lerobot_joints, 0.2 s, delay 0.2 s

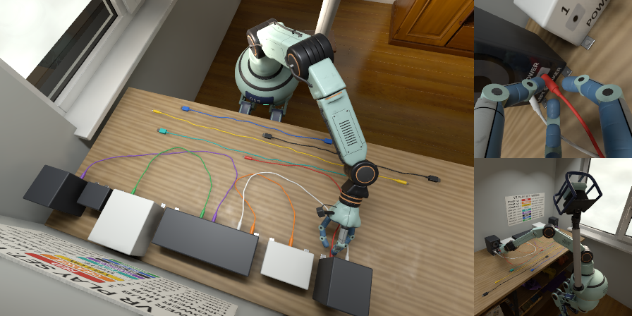R joints -41 44 69 100 -38 97, 657 410 829, 80 0 -60, -60 0 -80, 25, tips 0 -20 146, 18 11 147, -18 11 146. Torso joints 97. Base. Camera 794 190 1649, -38 -18 -91, -31 95 -6
{"j1.pos": -41.3, "j2.pos": 43.8, "j3.pos": 69.2, "j4.pos": 99.7, "j5.pos": -37.6, "j6.pos": 97.3, "grip.pos": 18, "thumb_x.pos": 0.0, "thumb_y.pos": -19.7, "thumb_z.pos": 146.4, "index_x.pos": 18.3, "index_y.pos": 10.9, "index_z.pos": 146.6, "middle_x.pos": -17.8, "middle_y.pos": 11.0, "middle_z.pos": 146.5, "t1.pos": 96.7, "forward.pos": 0.0, "left.pos": 0.0, "turn_left.pos": 0.0}

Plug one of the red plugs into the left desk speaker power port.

{"j1.pos": -43.1, "j2.pos": 45.0, "j3.pos": 78.6, "j4.pos": 69.3, "j5.pos": -45.9, "j6.pos": 128.0, "grip.pos": 12, "thumb_x.pos": 0.0, "thumb_y.pos": -16.3, "thumb_z.pos": 145.4, "index_x.pos": 12.7, "index_y.pos": 7.2, "index_z.pos": 145.1, "middle_x.pos": -12.6, "middle_y.pos": 7.4, "middle_z.pos": 144.7, "t1.pos": 96.7, "forward.pos": 0.0, "left.pos": -0.1, "turn_left.pos": 0.0}
